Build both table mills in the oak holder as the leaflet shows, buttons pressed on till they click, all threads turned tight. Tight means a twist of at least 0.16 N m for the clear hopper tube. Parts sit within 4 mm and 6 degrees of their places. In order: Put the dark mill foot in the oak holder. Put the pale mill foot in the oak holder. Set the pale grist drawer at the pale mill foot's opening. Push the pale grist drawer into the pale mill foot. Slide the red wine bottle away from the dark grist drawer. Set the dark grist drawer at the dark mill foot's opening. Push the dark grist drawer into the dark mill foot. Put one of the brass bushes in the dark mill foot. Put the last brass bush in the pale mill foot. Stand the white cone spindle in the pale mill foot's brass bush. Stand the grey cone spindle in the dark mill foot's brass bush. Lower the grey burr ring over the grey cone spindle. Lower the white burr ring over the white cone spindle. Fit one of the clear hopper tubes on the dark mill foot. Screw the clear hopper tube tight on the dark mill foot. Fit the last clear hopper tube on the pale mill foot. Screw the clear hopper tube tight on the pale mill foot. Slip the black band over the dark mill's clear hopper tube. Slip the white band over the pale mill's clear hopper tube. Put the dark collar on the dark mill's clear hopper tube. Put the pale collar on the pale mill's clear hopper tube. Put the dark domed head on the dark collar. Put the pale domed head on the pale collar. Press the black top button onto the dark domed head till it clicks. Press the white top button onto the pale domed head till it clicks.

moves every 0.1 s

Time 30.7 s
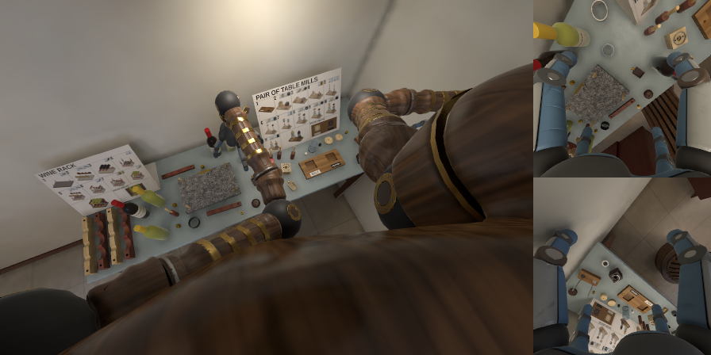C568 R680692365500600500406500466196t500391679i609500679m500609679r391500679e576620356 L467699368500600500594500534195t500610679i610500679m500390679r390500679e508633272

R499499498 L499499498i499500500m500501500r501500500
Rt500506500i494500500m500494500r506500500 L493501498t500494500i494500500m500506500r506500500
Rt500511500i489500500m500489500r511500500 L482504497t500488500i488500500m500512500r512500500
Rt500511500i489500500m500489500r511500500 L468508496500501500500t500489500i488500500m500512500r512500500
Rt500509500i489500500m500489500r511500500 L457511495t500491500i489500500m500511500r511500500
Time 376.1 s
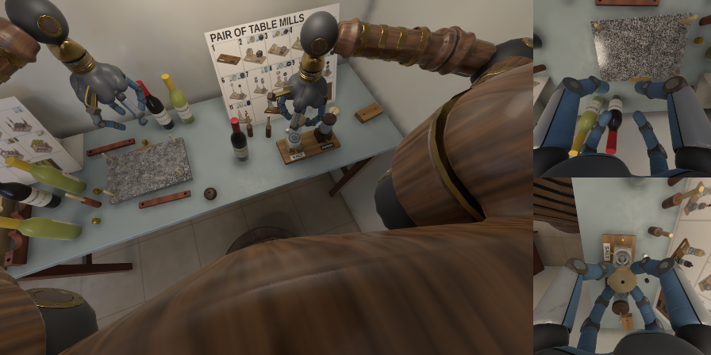C568 R528641363500600500539500592048t500467679i535499678m501534678r468500679e631576343 L388631357500600500451500413068t500544679i544500679m500456679r456500679e336573267

R500519499e498508500
R501523499
R501522498
R500517498
R500511499
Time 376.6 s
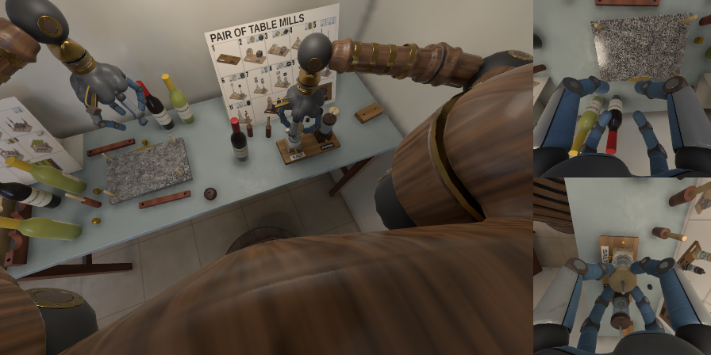C568 R528653363500600500539500592048t500467679i535499678m501534678r468500679e631582342 L388631357500600500451500413068t500544679i544500679m500456679r456500679e336573267

R500505499
hold
hold
Ri488500495r511500496
hold
hold
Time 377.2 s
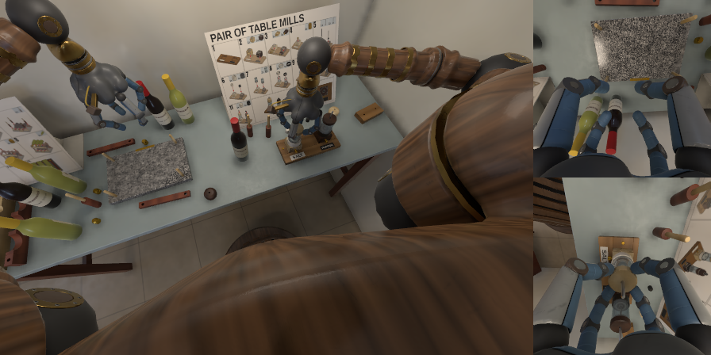C568 R528654363500600500539500592048t500467679i535500678m500534678r467500679e631583342 L388631357500600500451500413068t500544679i544500679m500456679r456500679e336573267

hold
R500500499t500504498i494500498m500495498r506500498
Rt500499500i500500501m501500500r501500500
Ri501500500m500501500r499500500
R500498499t500499500i502500500m500502500r498500500
R500491499t500498500m500502500r498500500
R500482499t500497500i503500500m500503500r497500500
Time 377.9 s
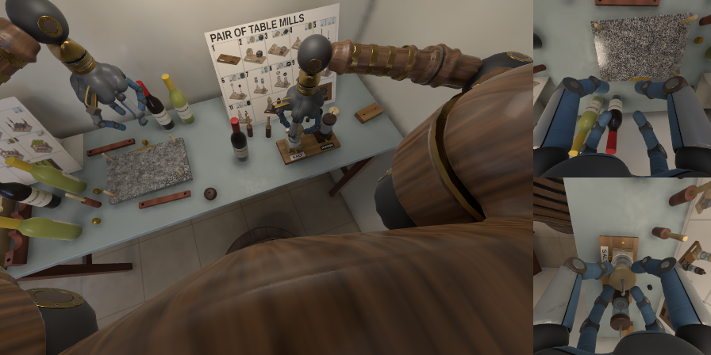C568 R528652363500600500539500592053t500464679i537500679m500537679r465500679e631583342 L388631357500600500451500413068t500544679i544500679m500456679r456500679e336573267

R500472498t500493500i506500500m500506500r492500500e498482506
R500466498i505500500
R499473498500499500500
R498486497500497499500t500498500
R494497493500494499500
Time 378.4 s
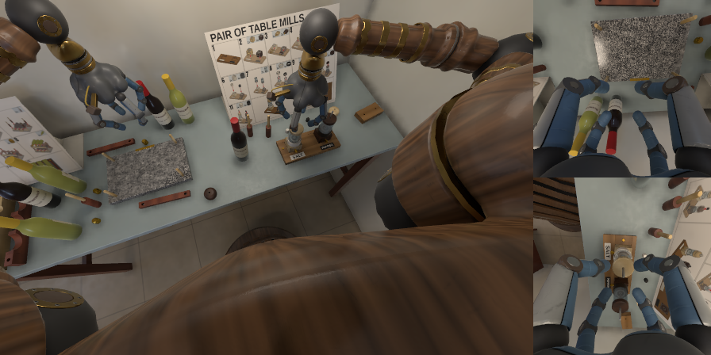C568 R528639362500600501536499593065t500458679i542500679m500542679r457500679e630575344 L388631357500600500451500413068t500544679i544500679m500456679r456500679e336573268

R487504489500492500500
R477508480500490500500
R468509471500488500500
R463510465500488500500e465509527
R462509464500489500500e460508528
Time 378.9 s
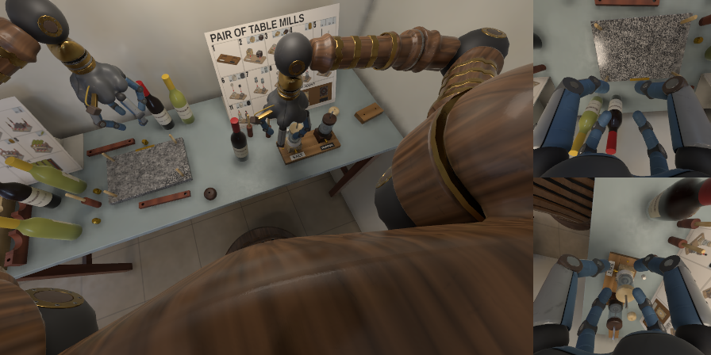C568 R512645348501600501516499599066t500457679i542500679m500542679r457499679e618578354 L388631357500600500451500413068t500544679i544500679m500456679r456500679e337573267

R462509463500490500500e454509528
R461509463500490501500e450511526
R461510464500490501500e446512523
R461510466500490501500e443512520
R460511467500490501500
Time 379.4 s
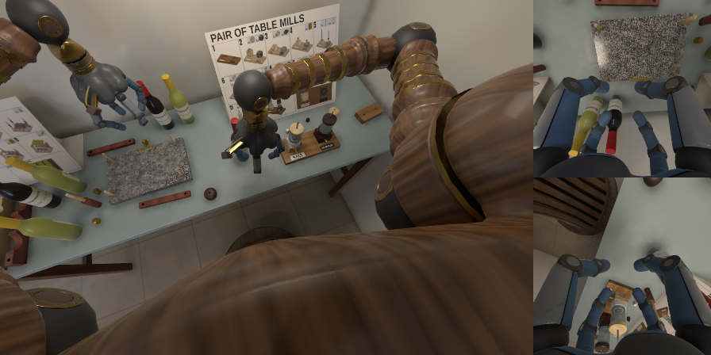C568 R493650331501600501499499600066t500457679i542500679m500542679r457500679e589583368 L389631357500600500451500413068t500544679i544500679m500456679r456500679e337573267

R459512468500490500500
R457513472500490500500
R456515475499489501500e443510505
R456516478499489501500
R456518481500489501500
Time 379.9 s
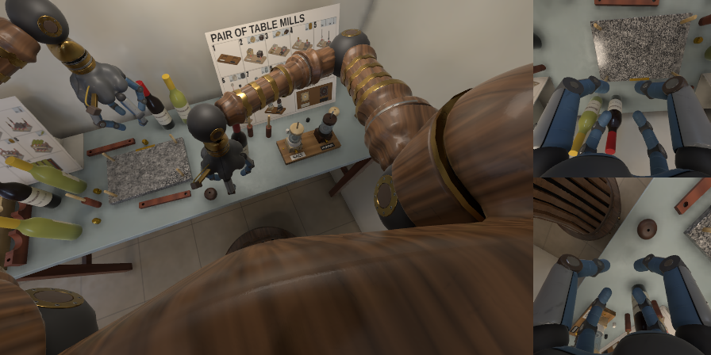C568 R466659316501600501477499597066t500457679i542500679m500542679r457500679e555590373 L389631357500600500451500413068t500544679i544500679m500456679r456500679e337573267

R455520483500488501500
R456521485499487501500e454508493
R462521488499487502500e463506492
R470521491500488502500e473507493
R483520495500493502500e486509494
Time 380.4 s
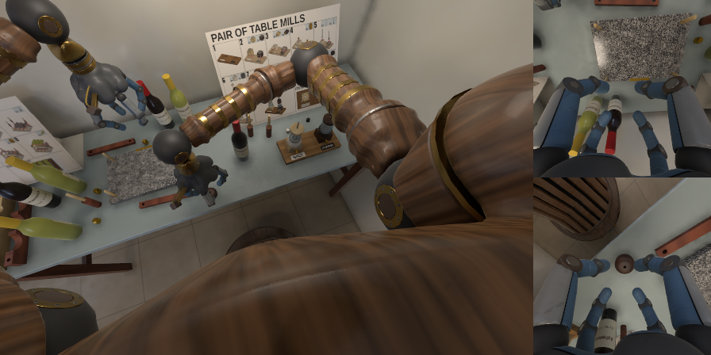C568 R446671309501600501456500590066t500457679i542500679m500542679r457500679e530594369 L389631357500600500451500413068t500544679i544500679m500456679r456500679e337573268

R494516498500497501500e497508497
R500508501
R502502501500499501500
R502500500
hold
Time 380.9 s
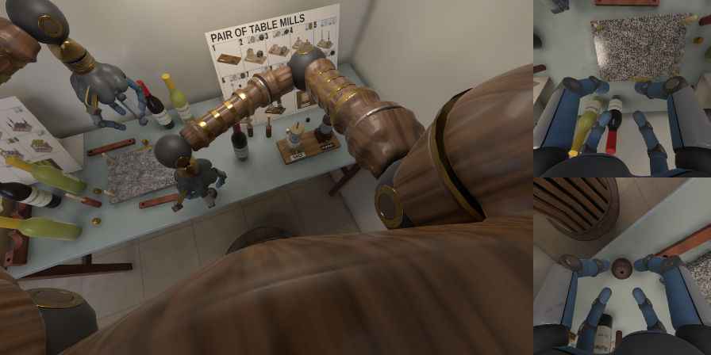C568 R445674309501600501454500589066t500457679i542500679m500542679r457500679e529597368 L389631357500600500451500413068t500544679i544500679m500456679r456500679e337573268

hold
hold
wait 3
R502499500
hold
R502500500
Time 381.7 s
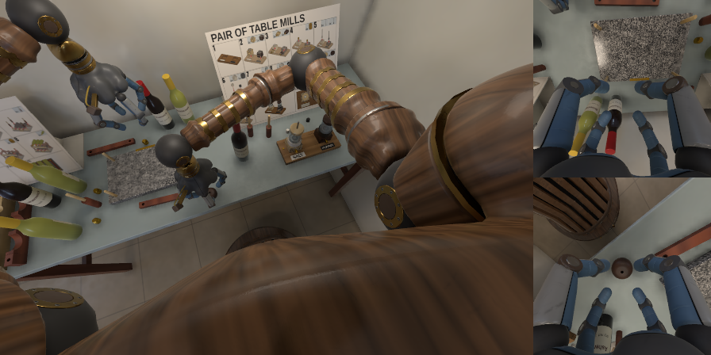C568 R445674309500600500454500589066t500457679i542500679m500542679r457500679e529597368 L389631357500600500451500413068t500544679i544500679m500456679r456500679e337573268

hold
hold
R501506499t500502500i498500500m500498500r502500499
R501513499500501501500t500503499i496500499m500495499r506500498
R502518499t500502500i499500500m500499500r502500500
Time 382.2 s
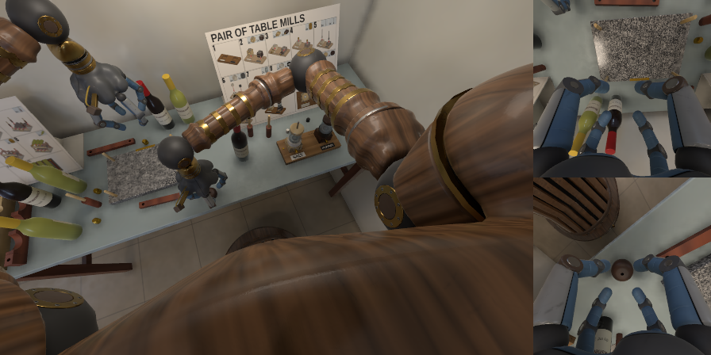C568 R445677309500600500454500589064t500458679i542500679m500542679r458500679e530598368 L389631357500600500451500413068t500544679i544500679m500456679r456500679e337573268

R502520499t500502499i497500499m500497499r504500499
R501517499500500500500t500500501i501500501m500501501r498500501e501506498
R501511499
R501505499
hold
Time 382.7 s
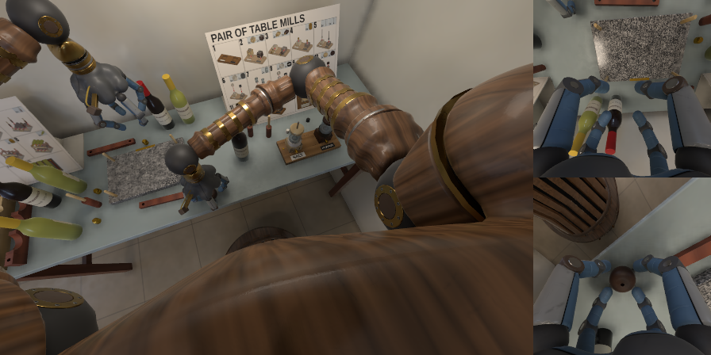C568 R445685309500600500455500589062t500459679i541500679m500540679r460500679e530602366 L389631357500600500451500413068t500544679i544500679m500456679r456500679e337573268

hold
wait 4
Rt500506500i494500500m500494500r506500500
hold
Rt500506500i494500500m500494500
Rt500506500i494500500m500494500r506500500
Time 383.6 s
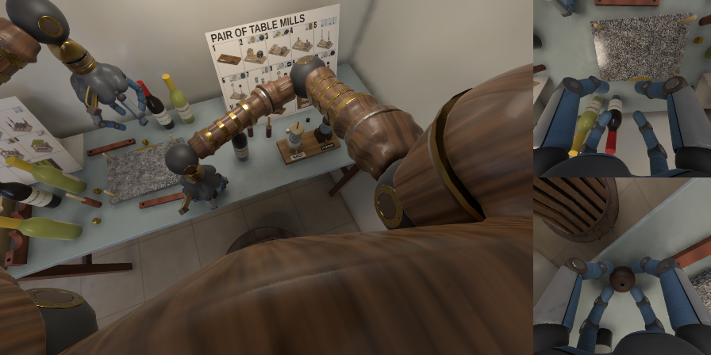C568 R445685309500600500455500589051t500465679i536500679m500535679r464500679e531602366 L389631357500600500451500413068t500544679i544500679m500456679r456500679e337573268

Rt500506500i494500500m500494500r506500500
Rt500506500i494500500m500494500r506500500
Rt500502499i497500499m500497499r502500499
Rt500505497i493500496m500493496r506500497
Rt500508496i489500495m500488494r510500495
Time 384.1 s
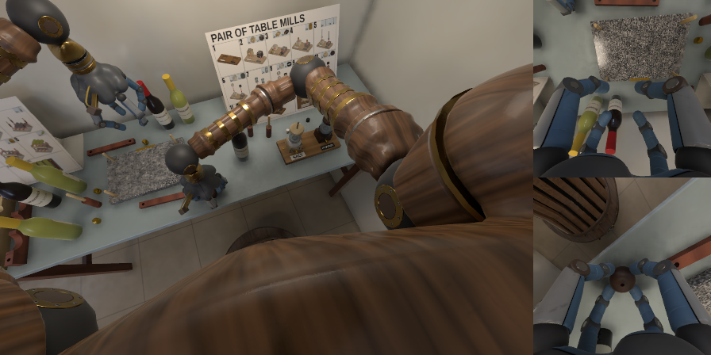C568 R445685309500600500455500589044t500469679i532500679m500532680r468500679e531602366 L389631357500600500451500413068t500544679i544500679m500456679r456500679e337573268

Rt500510495i486500493m500485493r513501494
Ri487500494m500486494
hold
Rr512500495
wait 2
R502490500
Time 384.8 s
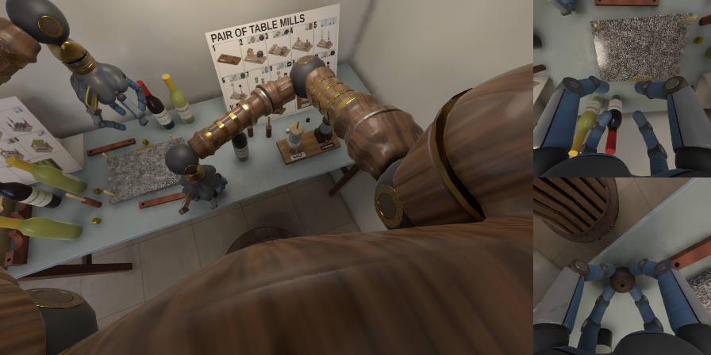C568 R445685309500600500455500589043t500470679i531500679m500532679r469500679e531602366 L389631357500600500451500413068t500544679i544500679m500456679r456500679e337573268

R504478501500499500500
R511467503e508481509
R518460505501499500500
R526457508501498500500
R531458511
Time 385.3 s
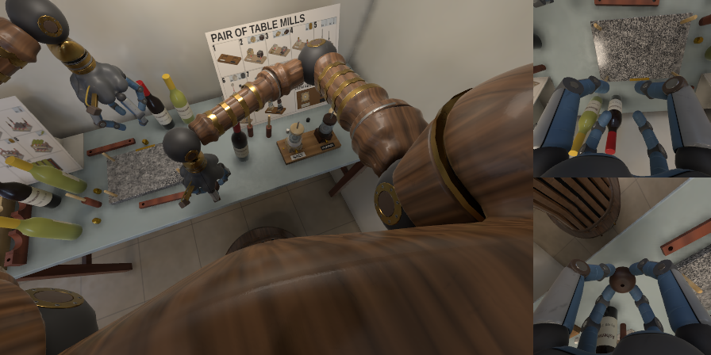C568 R451670311499600501453499588043t500470679i531500679m500532679r469500679e537593371 L389631357500600500451500413068t500544679i544500679m500456679r456500679e337573268

R535460513500498500500e535475510
R537462514e538472509
R539465516501499499500
R541468517501499499500
R543471519
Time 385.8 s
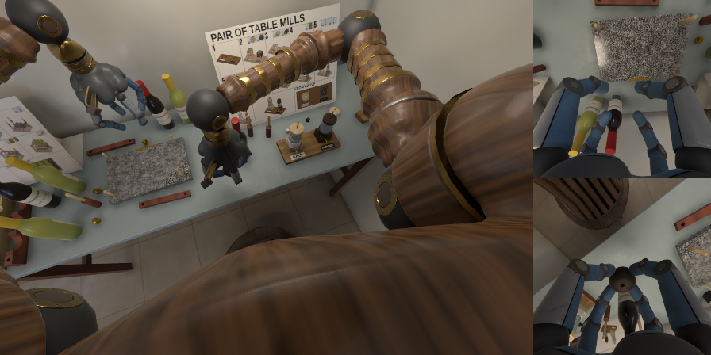C568 R472647320498600502450497587043t500470679i531500679m500532679r469500679e560580375 L389631357500600500451500413068t500544679i544500679m500456679r456500679e337573267

R544474522500499499500e558480496
R545477524e559480491
R545481526e561484486
R545484528e564488481
R545487529e561491476
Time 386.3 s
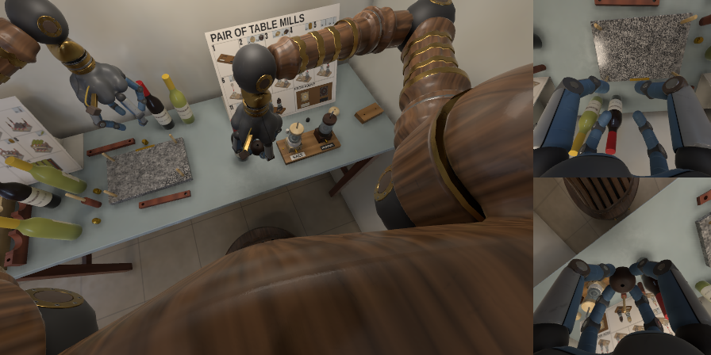C568 R495636333498600502449497586043t500470679i531500679m500532679r469500679e594571369 L389631357500600500451500413068t500544679i544500679m500456679r456500679e337573267

R545490528500501499500e558491473
R546491528
R546491528500501499500
R546492528
R545493527500501499500e544495464
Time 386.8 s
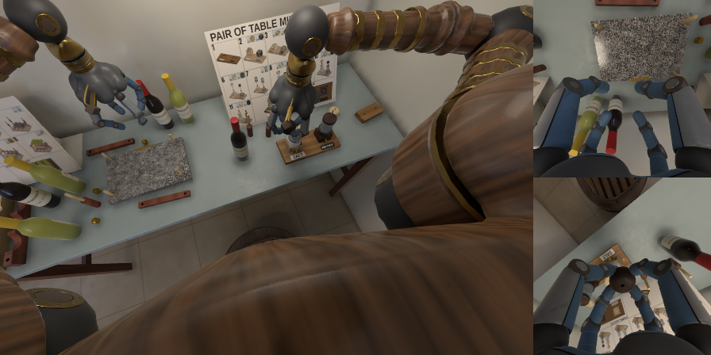C568 R520630349499600502450498587043t500470679i531500679m500532679r469500679e625567350 L389630357500600500451500413068t500544679i544500679m500456679r456500679e336573267

R545494527500502499500e539495464
R546494527e533495465
R546494527500501499500e528496467
R545493527499502499500e524496470
R544492527e521496472
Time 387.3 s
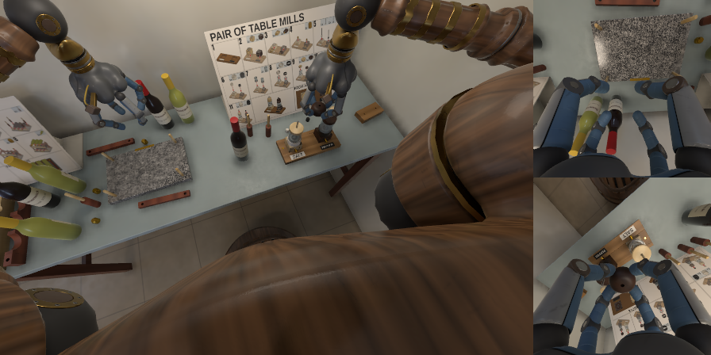C568 R545627365499600500452499588043t500470679i531500679m500532679r469500679e644565330 L388630357500600500451500413068t500544679i544500679m500456679r456500679e336573268

R541493525500502499500e516496477
R535494520e512496482
R523499512
R511503506
R503504501500501499500
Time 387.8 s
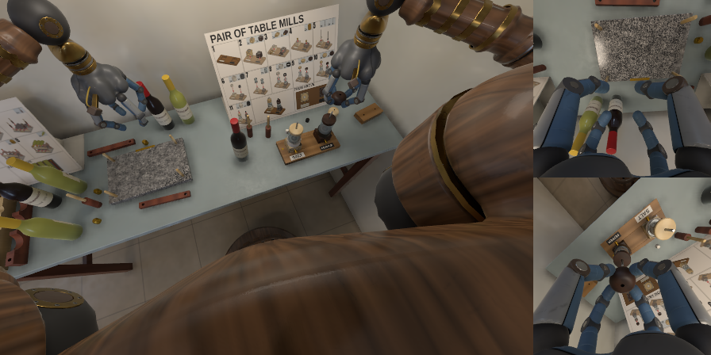C568 R561627374499600499454500589043t500470679i531500679m500532679r469500679e650566320 L388631357500600500451500413068t500544679i544500679m500456679r456500679e336573268

hold
hold
hold
R500499499
R500499499
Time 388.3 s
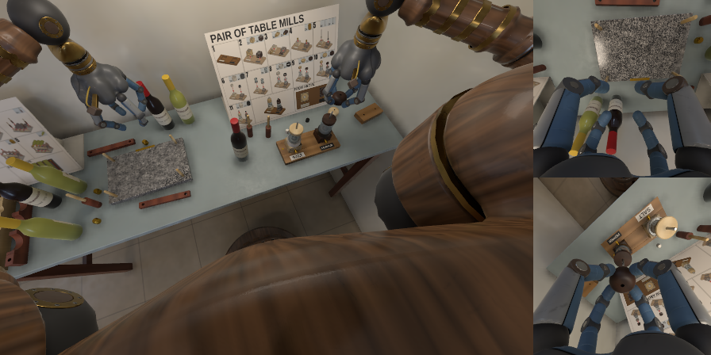C568 R562627375500600499454500589043t500470679i531500679m500532679r469500679e650566320 L388631357500600500451500413068t500544679i544500679m500456679r456500679e336573268

hold
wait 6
R498499498
hold
hold
Rt500508497i488500495m501486494r512499495
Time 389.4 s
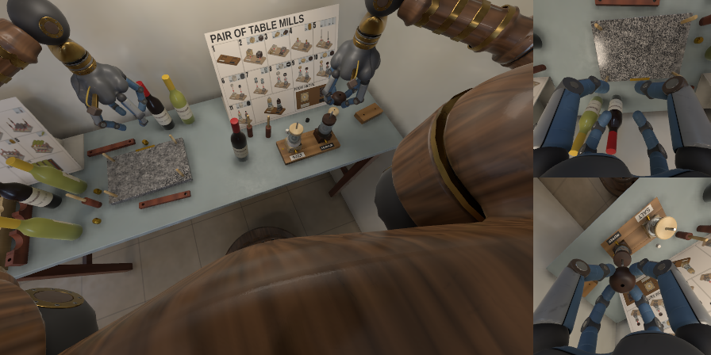C568 R561627375500600499454500589043t500470679i531500679m500532679r469500679e650566320 L388631357500600500451500413068t500544679i544500679m500456679r456500679e336573268

hold
hold
hold
hold
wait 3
R499511499
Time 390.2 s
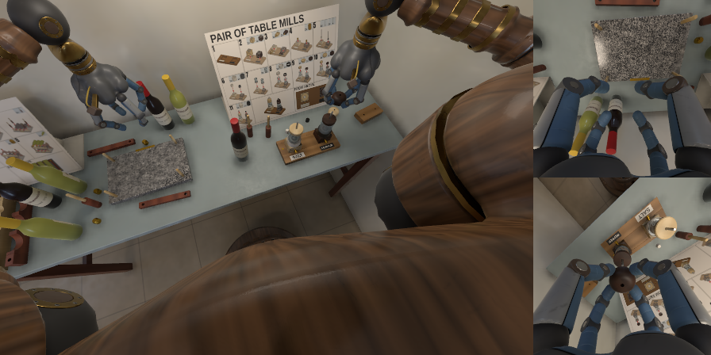C568 R561628375500600500454500589043t500469679i532500679m500532679r469499679e650566320 L388631357500600500451500413068t500544679i544500679m500456679r456500679e336573268

R499522499
R499527499
R500525499
R500519498e498510501
R500511498e499505501
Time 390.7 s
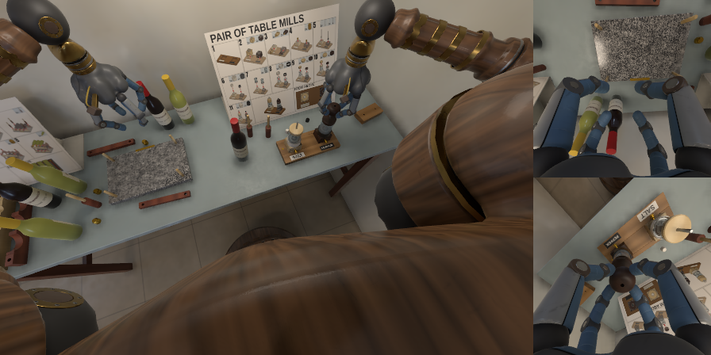C568 R561641375500600499454501589043t500469679i532500679m500532679r469499679e649573319 L388631357500600500451500413068t500544679i544500679m500456679r456500679e336573267

R500504498e499500502
Re499500502
hold
hold
hold
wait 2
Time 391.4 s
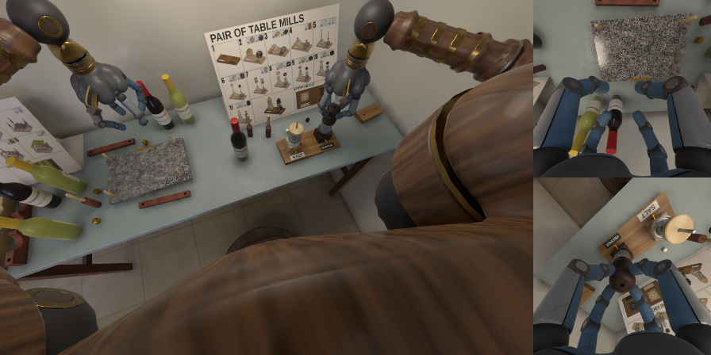C568 R561641375500600499454500589043t500469679i532500679m500532679r469499679e650573319 L388631357500600500451500413068t500544679i544500679m500456679r456500679e336573268

R499508499
R500517499
R500519499
R500515499
R500508499
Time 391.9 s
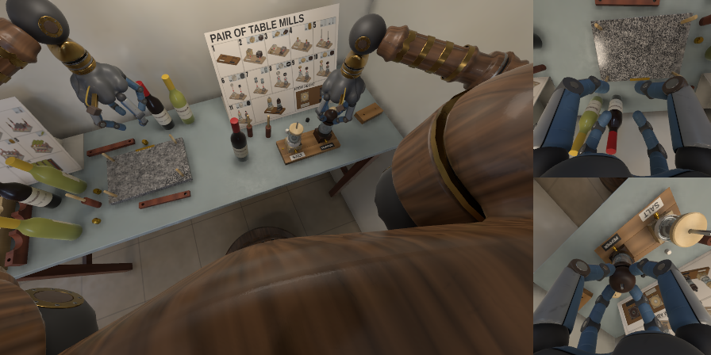C568 R561650375500600499454501589043t500469679i532500679m500532679r469499679e649578319 L388631357500600500451500413068t500544679i544500679m500456679r456500679e336573267

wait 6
R500500498t500505498i494500497m500493497r506500497
Rt500499500i499500500m500499500r501500500
Ri501500500m500501500r499500500
R499498499t500498500i501500500m500501500r498500500
R499492499t500498500i502500500m500502500r498500500
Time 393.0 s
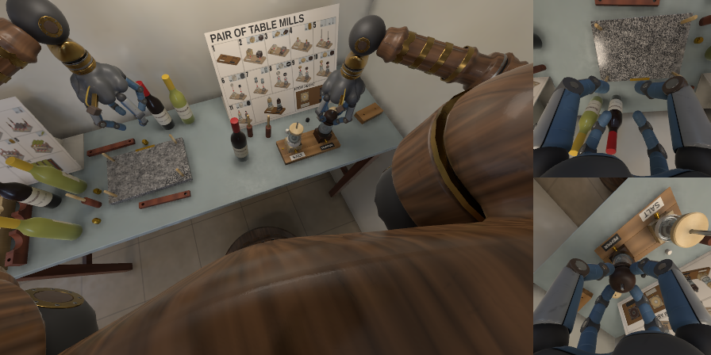C568 R561650375500600499454500589046t500468679i533500679m500533679r468500679e649579319 L388631357500600500451500413068t500544679i544500679m500456679r456500679e336573268

R500483499t500497500i503500500m500503500r497500500
R500476499t500492500i508500500m500508500r492500500
R500474499500499500500i506500500m500506500r493500500e500483505
R500483502500497500500
R502495508500494500500
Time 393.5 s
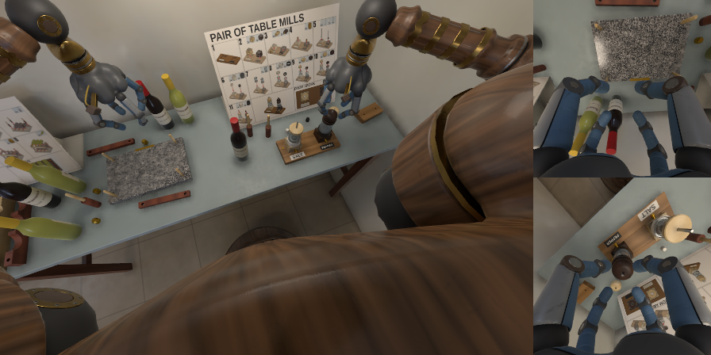C568 R561639376500600500453500588062t500459679i540500679m501540679r460500679e650572320 L388630357500600500451500413068t500544679i544500679m500456679r456500679e336573268

R507502520500490500500
R512505532500487500500
R515510539500485501500
R517517542501484501500e492504512
R519525539501483500500
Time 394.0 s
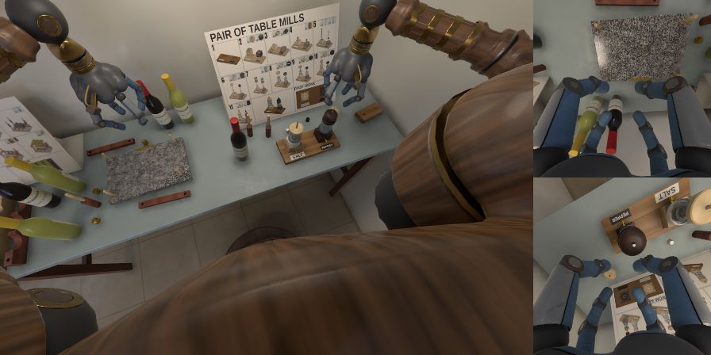C568 R568644393499600499432500573062t500459679i540500679m501540679r459500679e647573324 L388630357500600500451500413068t500544679i544500679m500456679r456500679e336573268

R520532534502482499500
R520538529502482499500
R518541524502483500500
R515540518502484500500e493516505
R511537512502485499500e493511506
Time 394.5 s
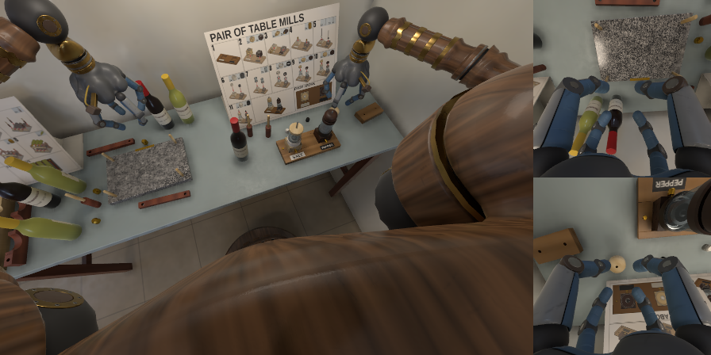C568 R578665409499600499412499547062t500459679i540500679m501540679r459500679e643581327 L388630357500600500451500413068t500544679i544500679m500456679r456500679e336573267

R506528506502490499500e494512504
R502519502e495511503
R500510499
hold
hold
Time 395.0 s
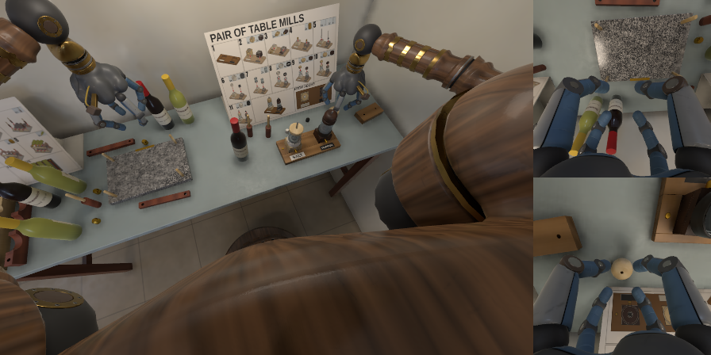C568 R580675411499600500408499539062t500459679i540500679m501540679r459500679e642585328 L388631357500600500451500413068t500544679i544500679m500456679r456500679e336573267

hold
hold
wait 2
R500505499500499499500
R500513499
R499518499
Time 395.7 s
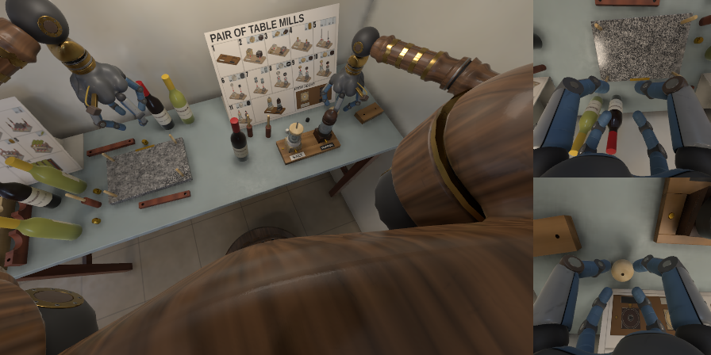C568 R580678411500600500408500538062t500459679i540500679m501540679r459500679e641587328 L388631357500600500451500413068t500544679i544500679m500456679r456500679e336573267

R499519499
R499516498
R500511498
R500505499
hold
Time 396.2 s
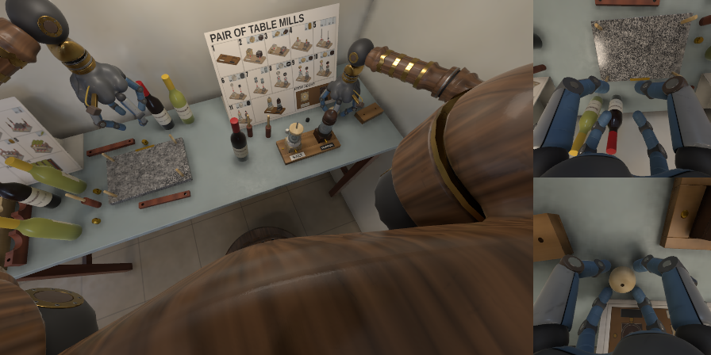C568 R580685411500600500408500538062t500459679i540500679m501540679r459500679e640592328 L388631357500600500451500413068t500544679i544500679m500456679r456500679e336573267

hold
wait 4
Rt500506500i494500500m499494500r505500500
hold
Rt500506500i494500500m500493500r505500500
Rt500506499i494500499m500493499r506500499
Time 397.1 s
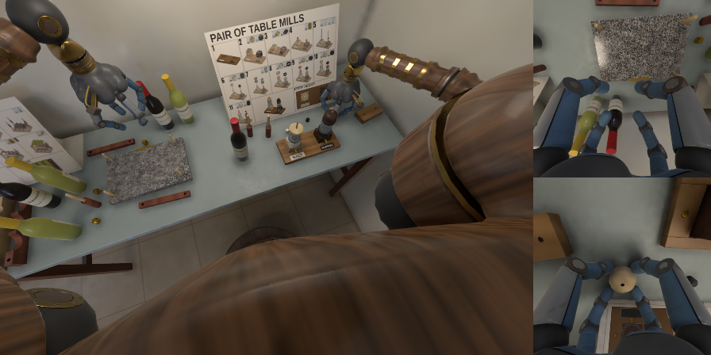C568 R580685411500600500408500538050t500465679i535500679m500534680r464500679e640592328 L388631357500600500451500413068t500544679i544500679m500456679r456500679e336573267

Rt500506500i494500500m500493500r505500500
Rt500506500i494500500m500494500r505500500
Rt500500499i499500499m500499499r505500500
Rt500504498i495500497m500494497r504500498
Rt500507496i490500495m500489494r508500496
